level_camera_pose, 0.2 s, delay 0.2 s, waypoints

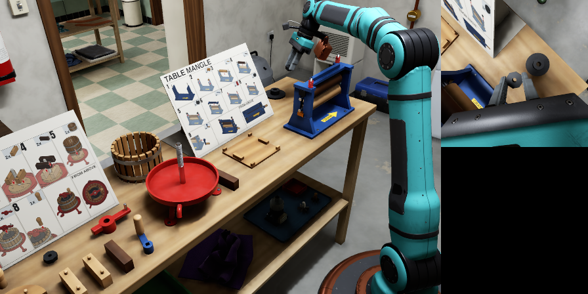R 254 601 1486, -40 91 -9, -22 0 97, 31. Base. Camera 765, -2 55 84, 100 4 0
R564650621460591491478500597031 B500500500

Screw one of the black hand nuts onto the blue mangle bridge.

R589634615461591487468500595000
